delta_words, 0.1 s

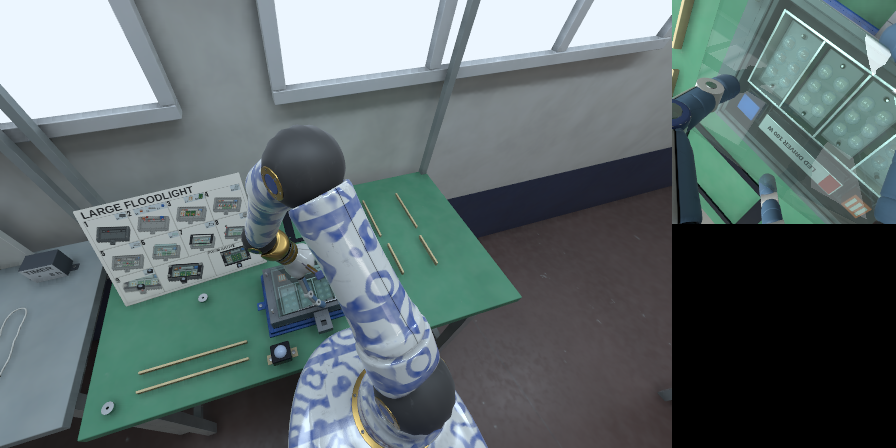R -39 705 405, 51 85 13, -81 52 -28, 131, tips 0 -47 149, 83 27 140, -82 26 140. Base. Camera 1605, 0 77 64, 100 0 0

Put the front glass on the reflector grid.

R left 1 down 2 tipright 1 close 14t500500500i443489507m555489506 B500500500
